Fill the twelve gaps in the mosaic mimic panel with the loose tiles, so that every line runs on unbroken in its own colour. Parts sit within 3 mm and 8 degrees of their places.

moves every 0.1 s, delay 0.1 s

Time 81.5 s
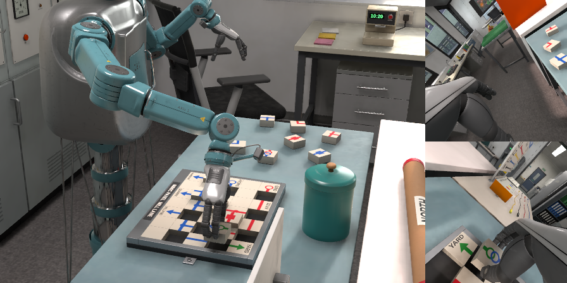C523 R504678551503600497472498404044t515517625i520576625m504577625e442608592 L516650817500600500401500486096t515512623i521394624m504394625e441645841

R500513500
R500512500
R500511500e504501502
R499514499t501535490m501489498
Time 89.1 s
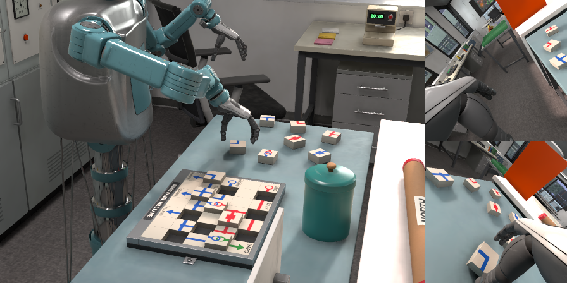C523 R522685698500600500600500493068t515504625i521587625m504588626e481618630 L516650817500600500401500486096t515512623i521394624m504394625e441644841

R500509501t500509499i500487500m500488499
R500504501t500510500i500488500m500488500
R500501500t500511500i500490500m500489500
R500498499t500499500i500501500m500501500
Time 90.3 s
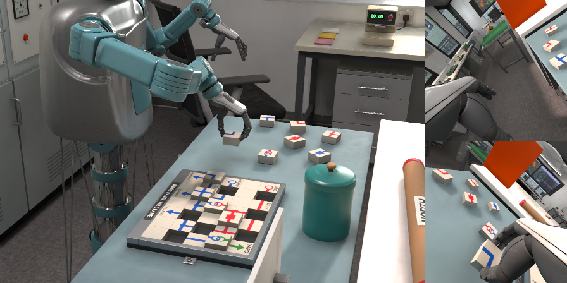C523 R515673677500600501594500467044t515515624i520574625m504574625e473611615 L516650817500600500401500486096t515512623i521394624m504394625e441645841

R482500446499521500500e472498470
R482501445500520501500e469496471
R483500445500520501500e467496473
R483500445499520500500e466495475
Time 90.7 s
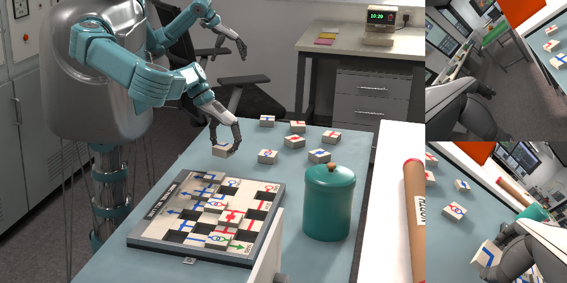C523 R508673653500600501580500440044t515515624i520574625m504574625e460609602 L516650817500600500401500486096t515512623i521394624m504394625e441645841

R483500446499520500500
R483500446500520500500
R483500446500521501500
R483500445499521501500
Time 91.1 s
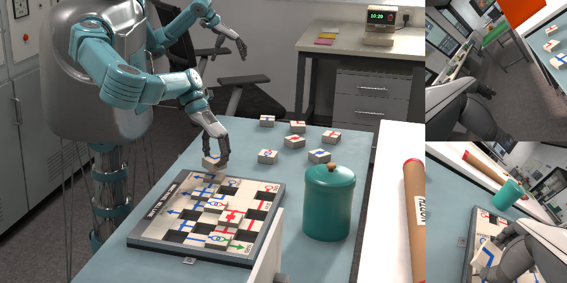C523 R501673631500600501559500420044t515515624i520574625m504574625e444607593 L516650817500600500401500486096t515512623i521394624m504394625e441645841

R483500446499520500500
R483500446500520500500
R483500446500520500500
R483500445500520500500
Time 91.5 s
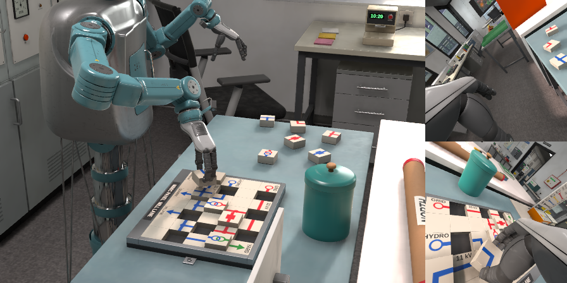C523 R494673608500600501533500406044t515515624i520574625m504574625e430605588 L516650817500600500401500486096t515512623i521394624m504394625e441645841

R482500445499520500500
R483500446499520500500t502535490m501489497
R483500446499520500500
R483500446500520500500
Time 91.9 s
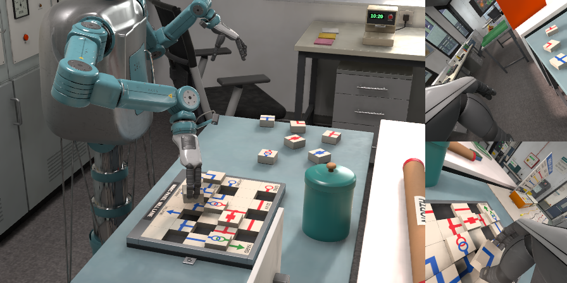C523 R487673585500600500505500400044t515515624i520574625m504574625e420603587 L516650817500600500401500486096t515512623i521394624m504394625e441645841

R483500446500520500500
R483501447500520500500
R486504455499517500500
R489507465499513500500
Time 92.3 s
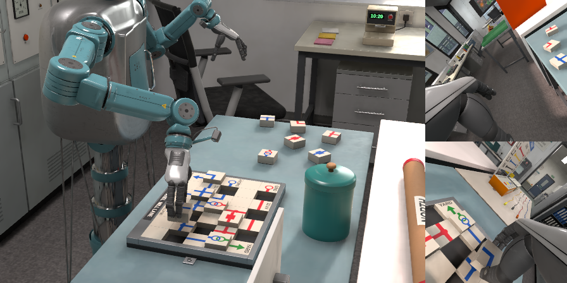C523 R481674563500600500477501403044t515515624i520574625m504575625e417602587 L516650817500600500401500486096t515512623i521394624m504394625e441645841

R494505481499507500500
R498502494
R500500500
hold
hold
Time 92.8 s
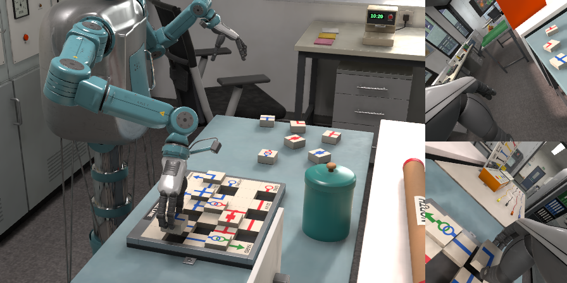C523 R479675558500600500471500404044t515515624i520574625m504575625e417603587 L516650817500600500401500486096t515512623i521394624m504394625e441645841

R500507499500501501500
R500513499
R500515499
R500513500
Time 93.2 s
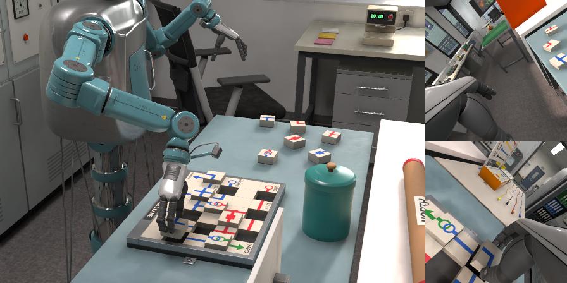C523 R479680558499600500470500405044t515515624i520574625m504575625e419604587 L516650817500600500401500486096t515512623i521394624m504394625e441645841

R500511500
R500511500
R499513500
R498514499500500501500
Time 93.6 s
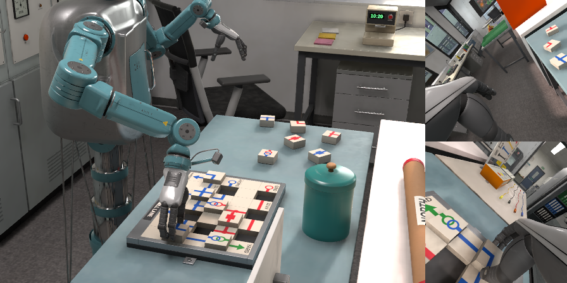C523 R480683558500600499470499405044t515515624i520574625m504574625e421605587 L516650817500600500401500486096t515512623i521394624m504394625e441645841

hold
hold
R499504500t502527494i500482496m500492498
R499501500t501509499i500494499m500497499
R499500500t500499500i500501500m500501500
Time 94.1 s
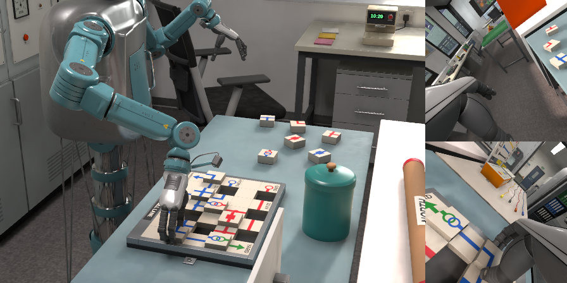C523 R480684558500600499470499405044t515515624i520574625m504574625e421605587 L516650817500600500401500486096t515512623i521394624m504394625e441645841

R499498500t500499500m500501500
R499489501500500500500t500499500i500502500m500502500
R500481501500499499500t500499500i500502500m500502500
R500484501t500497500i500504500m500504500
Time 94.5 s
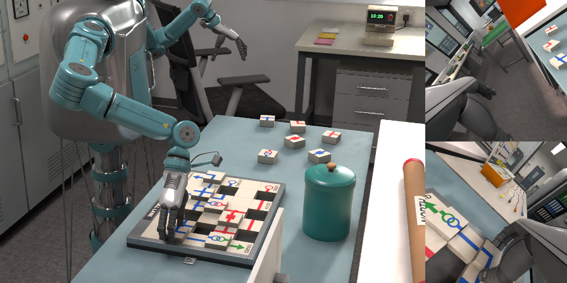C523 R479682558499600500470499405049t515512624i520576625m504576625e419604587 L516650817500600500401500486096t515512623i521394624m504394625e441645841

Rt500499500i500504500
Rt500501500
hold
Rt500502500i501501500
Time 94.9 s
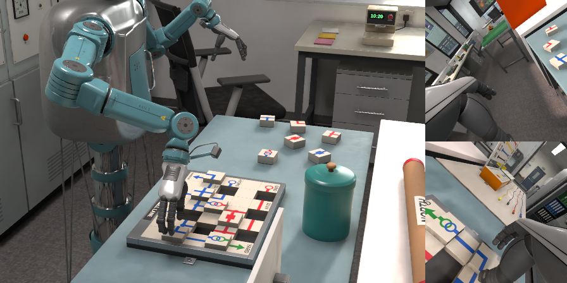C523 R479679558500600500471500404053t515512624i520580625m504580625e419604587 L516650817500600500401500486096t515512623i521394624m504394625e441645841

R500501500t500506500i501494500m500495500
R500502500t500512500i501489500m500489500
R500503500t500512500i500488500m500488500
R500503500t500511500i500495500m500490500
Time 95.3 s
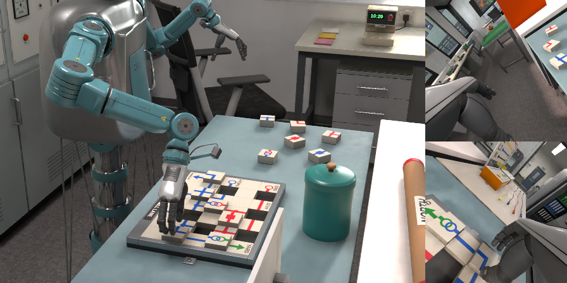C523 R479679558500600500471500404035t515521624i521571625m504571625e419604587 L516650817500600500401500486096t515512623i521394624m504394625e441645841

R500503500t500503500i500495500m500495500
Rt500503500
R501504500
R501508500t501512497i499493498m500496499
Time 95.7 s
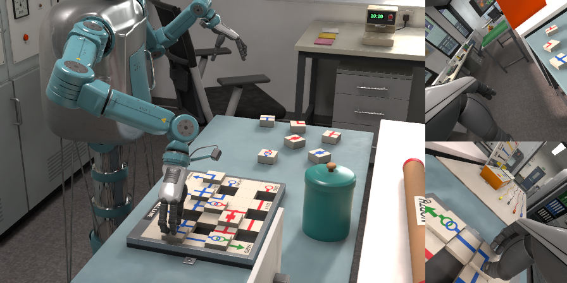C523 R479681558500600500471500404025t515526624i521566625m504566625e419604587 L516650817500600500401500486096t515512623i521394624m504394625e441645841

R500511500t500501500i500499500m500499500
R499513499t501508498i500495499m500498499
R498515498t501509498i500495499m500498499
Ri500496499
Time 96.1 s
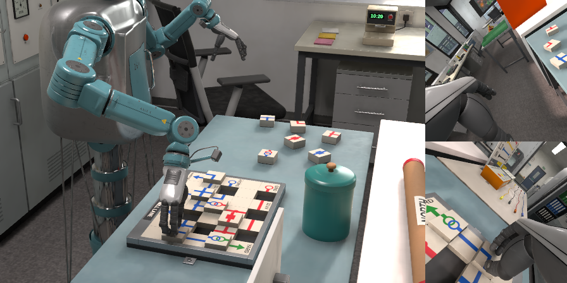C523 R480681559502600500471500404018t514530623i521561624m504563624e420604587 L515650817500600500401500486096t515512623i521394624m504394625e440644841

Rt502508499m500499500
Rt502506499i500501500
Rt502504500m500501501
R497513496t502503500i500502501
R497506496t501495502i500510502m500509502
R497498497t501479503i500525503m500517503
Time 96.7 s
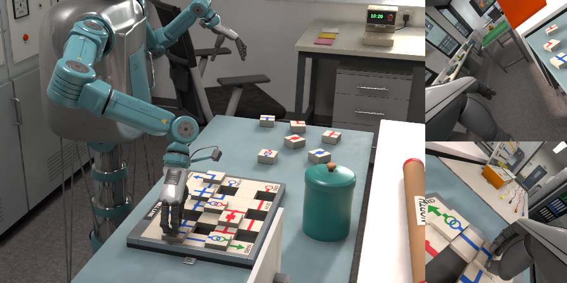C523 R480681559502600500471501404015t514531623i521559624m504562624e420604587 L515650817500600500401500486096t515512623i521394624m504394625e441645841

R500491500t501471501i500530502m500530501
R504486507500497501500t500471500i500529500m500526500
R511485521500493500500t500483499m500517499
R518488533500488500500i500507499
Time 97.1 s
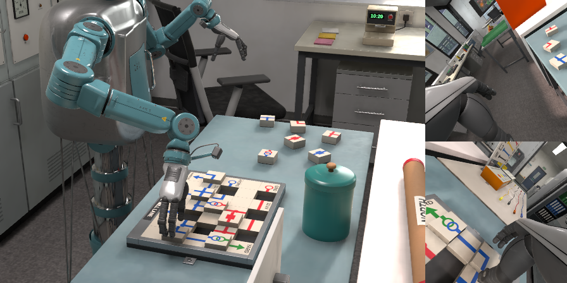C523 R481677560500600500474500404074t515502625i521592626m504592626e419603587 L516650816500600500401500486096t515512623i521394624m504394625e441645841

R523494542500485500500
R527498548500483500500
R528500551500482500500
R528501551500482500500e524503503
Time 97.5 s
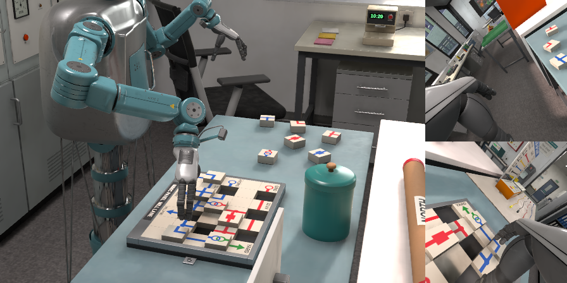C523 R491675579500600500496500400082t515498625i521595625m504595625e425605588 L516650817500600500401500486096t515512623i521394624m504394625e441644841

R527501550500482500500e527504505
R528499550500482500500
R527500550501482501500
R528500550501482500500
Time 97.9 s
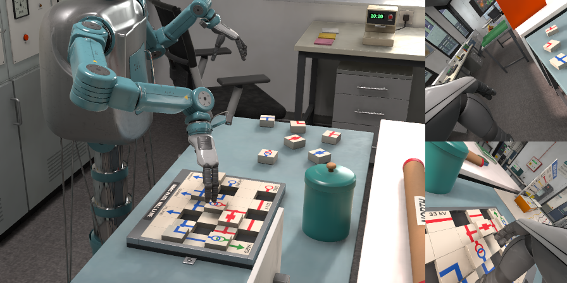C523 R502675600500600500522500402082t515498625i521595625m504595625e436608590 L516650817500600500401500486096t515512623i521394624m504394625e441644841

R527501550500482500500
R527501551500482500500e533506514
R528500550500482500500e534504516
R528500550501482500500e533504518
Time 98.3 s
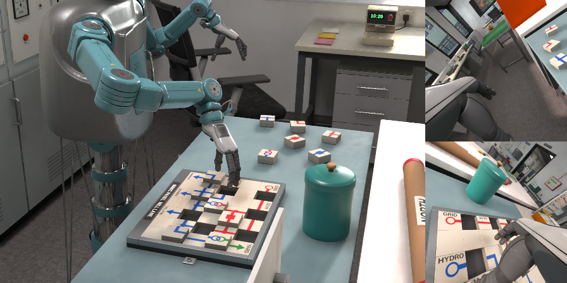C523 R513675621500600500547500412082t515498625i521595625m504595625e450611597 L516650817500600500401500486096t515512623i521394624m504394625e441645841

R527500550501482500500e532504520
R527500550500482500500
R528500550500482499500
R528500550500482499500
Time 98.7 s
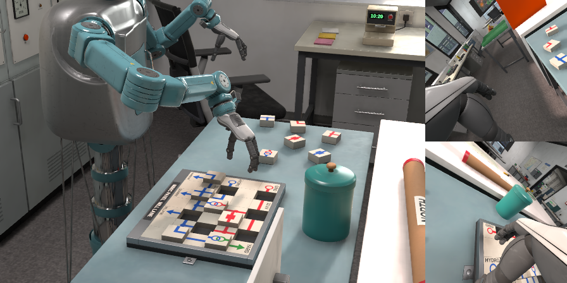C523 R524675642499600500568500427082t515498625i521595625m504595625e464613606 L516650817500600500401500486096t515512623i521394624m504394625e441645841

R527500550500482500500
R527500550501482500500e527500529
R528500550501482500500e525499530
R527502548500482499500e522501531
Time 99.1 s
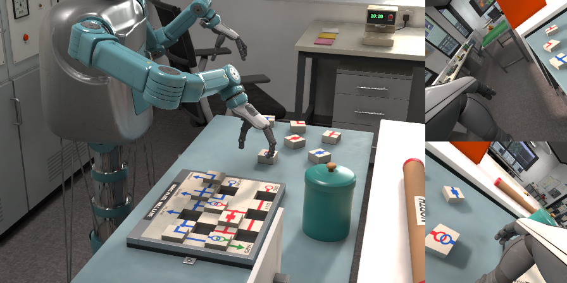C523 R536675664499600500585500447082t515498625i521595625m504595625e475614619 L516650817500600500401500486096t515512623i521394624m504394625e441645841

R522507541500485499500e517504527
R516511530501489499500
R508508516
R503503505500498500500
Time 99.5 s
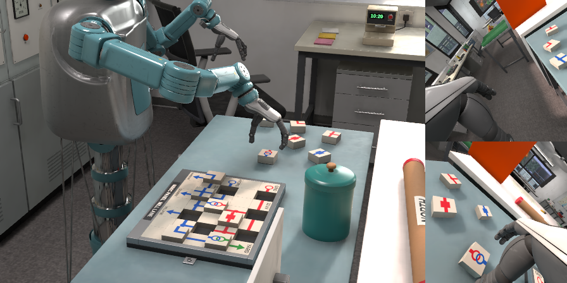C523 R544678679500600500593500464082t515498625i521595625m504595625e480616628 L516650817500600500401500486096t515512623i521394624m504394625e441645841

hold
hold
hold
R500511499t500505500i500494500m500495500
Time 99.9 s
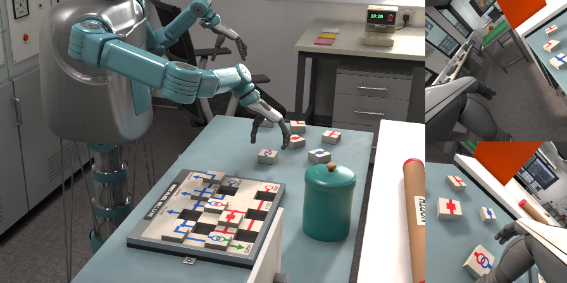C523 R544679680500600500594500465082t515498625i521595625m504595625e481616628 L516650817500600500401500486096t515512623i521394624m504394625e441645841

R499521499t500510500i500489500m500489500
R499523499t500511500i500488500m500488500
R500517500501500499500t500511500i500488500m500488500
R500509500t500510500i500488500m500488500
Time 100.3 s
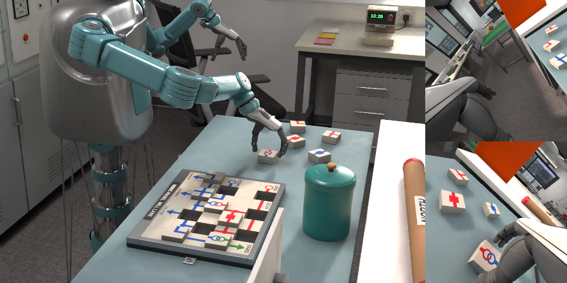C523 R544687679500600500594500465059t515509625i521583625m504583625e480620629 L516650817500600500401500486096t515512623i521394624m504394625e441645841

R500503500t500510500i500488500m500488500
Rt500510500i500490500m500490500
R500499500t500503499i500497499m500499499
R500490500t501518497i500491498m500496498
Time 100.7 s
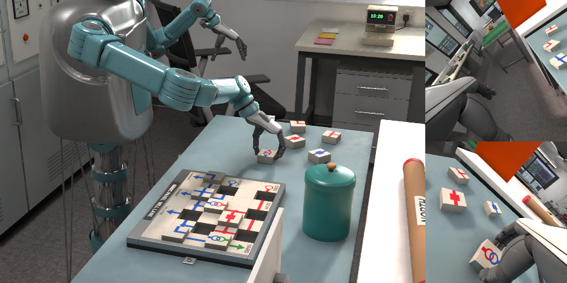C523 R544687679500600500594500465046t515513625i521574626m504574626e480621629 L516650817500600500401500486096t515512623i521394624m504394625e441645841

R500479498500501500500t502531493i499483495m500492497e502487496
R496469491500504500500t503534492i499480495m500490497e500483491
R492467481500507500500t503535491i499477494m500486497e495482484
R486476468500512501500i500476494e489487477
